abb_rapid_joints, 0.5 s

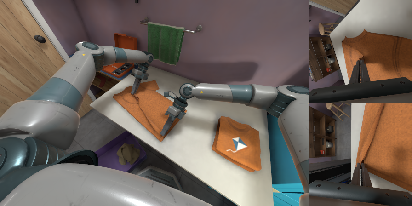R joints 82 19 -100 108 -64 67 14, 368 50 31, -56 25 -79, 72 -32 -61, 4. L joints 90 29 -113 65 106 -107 -81, 601 341 33, -56 25 -79, 72 -33 -61, 3. Torso joints 629. Base. Head 18 50. Camera 130 25 569, 61 20 -77, 31 -95 0
T_ROB_R: MoveAbsJ [82.1,18.7,-100.3,108.0,-64.2,67.0,13.9], vmax, fine, tool0;
T_ROB_R: g_MoveTo 3.9;
T_ROB_L: MoveAbsJ [90.3,29.4,-113.1,64.7,106.3,-106.6,-81.1], vmax, fine, tool0;
T_ROB_L: g_MoveTo 3.4;
Set_torso [628.8];
Set_base [0.0,0.0,0.0];
Set_head [17.9,50.1];

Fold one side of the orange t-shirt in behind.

T_ROB_R: MoveAbsJ [82.0,18.7,-100.2,107.9,-64.3,67.1,13.8], vmax, fine, tool0;
T_ROB_R: g_MoveTo 3.1;
T_ROB_L: MoveAbsJ [95.6,36.4,-112.9,77.4,107.5,-105.0,-75.3], vmax, fine, tool0;
T_ROB_L: g_MoveTo 2.6;
Set_base [0.1,0.0,0.0];
